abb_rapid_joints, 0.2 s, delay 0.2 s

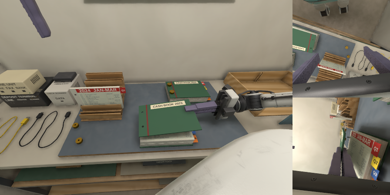R joints 48 107 -94 106 13 65 -47, 322 -339 135, 45 88 -15, -6 -13 -99, 4. L joints 157 10 -121 71 -25 104 -130, 367 63 457, 0 0 -100, 0 100 0, 128. Torso joints 380. Base. Head -30 43. Camera 141 -41 493, 63 -36 -69, -50 -87 0
T_ROB_R: MoveAbsJ [48.0,106.7,-94.1,106.3,13.0,65.5,-47.3], vmax, fine, tool0;
T_ROB_R: g_MoveTo 4.2;
T_ROB_L: MoveAbsJ [157.5,10.0,-120.5,70.9,-25.1,104.1,-129.8], vmax, fine, tool0;
T_ROB_L: g_MoveTo 128.0;
Set_torso [379.6];
Set_base [0.0,0.0,0.0];
Set_head [-29.8,43.4];

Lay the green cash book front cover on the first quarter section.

T_ROB_R: MoveAbsJ [47.3,104.4,-96.2,104.6,14.0,65.5,-50.1], vmax, fine, tool0;
T_ROB_R: g_MoveTo 0.0;
Set_head [-29.7,43.4];
